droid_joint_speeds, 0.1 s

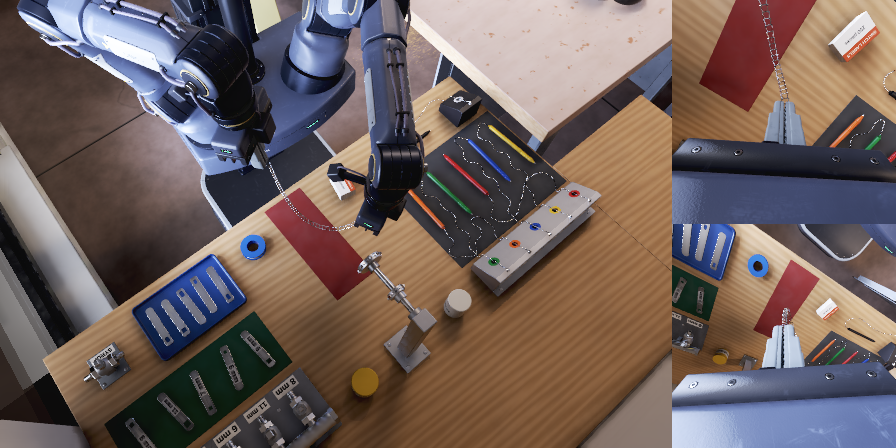R joints -8 7 17 80 -19 95 -16, 407 -179 280, 9 7 -99, -62 78 0, 1. L joints -30 54 -2 52 -8 87 63, 537 -42 97, -12 -8 -99, -53 85 -1, 1. Torso joints 421. Camera 840 -322 998, -34 23 -91, 58 82 -1

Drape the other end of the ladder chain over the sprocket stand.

[0.16, 0.26, -0.06, -0.49, -0.08, 0.27, -0.86, 1.00, 0.08, -0.17, -0.03, -0.21, 0.29, 0.30, 0.53, 1.00, 0.000]
